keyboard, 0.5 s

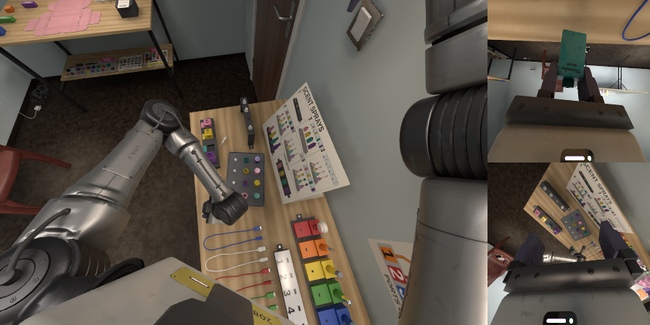R 154 159 402, 0 97 24, 91 10 -40, 94. L -131 638 54, -56 83 4, -7 0 -100, 36. Base. Head 24 69. Camera 750, 0 93 36, 100 0 0

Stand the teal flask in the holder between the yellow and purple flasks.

L> a10 r47 w101 q4 x36
